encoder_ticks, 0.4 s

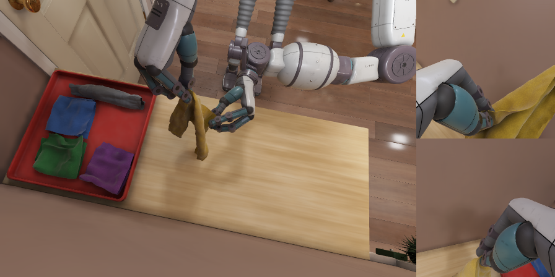R joints 145 56 -99 112 68 -82 103, 774 -241 371, 21 26 -94, 77 -63 0, 0, tips 18 52 153, 30 61 154, 4 61 155. L joints 84 23 -84 111 147 73 -16, 743 -175 163, 65 -75 -12, -76 -63 -18, 0, tips 20 -51 153, 30 -64 155, 6 -61 154. Torso joints 400. Base. Camera 980 -177 765, -29 -1 -96, -14 99 3
3694,2681,924,3324,2824,1111,3221,0,18,52,153,30,61,154,4,61,155,3009,2305,1090,3315,3717,2877,1867,0,20,-51,153,30,-64,155,6,-61,154,400,0,0,2048

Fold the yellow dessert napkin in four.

3684,2702,934,3321,2839,1159,3144,0,26,88,136,28,37,143,7,49,148,3047,2402,1089,3323,3741,2632,1933,0,26,-87,136,28,-37,143,7,-51,148,400,0,0,2048
